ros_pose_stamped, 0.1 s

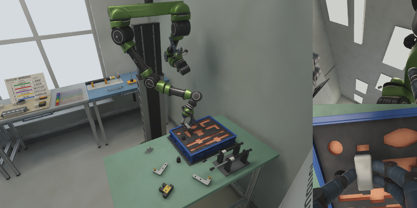R 462 97 139, 2 1 -100, -10 99 0, 18, tips 0 -19 145, 12 17 146, -12 17 146. L 183 128 673, 37 -37 85, -92 -9 37, 126, tips 0 75 145, 12 -74 147, -12 -74 147. Base. Camera 1339 -395 930, -82 25 -51, 33 94 -7
right_pose: {position: {x: 0.4624, y: 0.0972, z: 0.1395}, orientation: {x: -0.052, y: 0.999, z: 0.003, w: 0.008}}
right_gripper: {position: 0.0184}
right_thumb: {thumb_x: 0.0000, thumb_y: -0.0187, thumb_z: 0.1450}
right_index: {index_x: 0.0115, index_y: 0.0169, index_z: 0.1458}
right_middle: {middle_x: -0.0115, middle_y: 0.0167, middle_z: 0.1460}
left_pose: {position: {x: 0.1826, y: 0.1276, z: 0.6726}, orientation: {x: 0.275, y: -0.001, z: 0.684, w: 0.676}}
left_gripper: {position: 0.1261}
left_thumb: {thumb_x: 0.0000, thumb_y: 0.0752, thumb_z: 0.1454}
left_index: {index_x: 0.0115, index_y: -0.0741, index_z: 0.1465}
left_middle: {middle_x: -0.0115, middle_y: -0.0741, middle_z: 0.1465}
base: {forward: 0.0000, left: 0.0000, turn_left: 0.000}

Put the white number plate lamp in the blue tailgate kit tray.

right_pose: {position: {x: 0.4628, y: 0.0965, z: 0.1153}, orientation: {x: -0.052, y: 0.999, z: 0.003, w: 0.009}}
right_gripper: {position: 0.0038}
right_thumb: {thumb_x: 0.0000, thumb_y: -0.0100, thumb_z: 0.1424}
right_index: {index_x: 0.0115, index_y: 0.0085, index_z: 0.1429}
right_middle: {middle_x: -0.0115, middle_y: 0.0084, middle_z: 0.1431}
left_pose: {position: {x: 0.1826, y: 0.1280, z: 0.6726}, orientation: {x: 0.275, y: -0.002, z: 0.684, w: 0.676}}
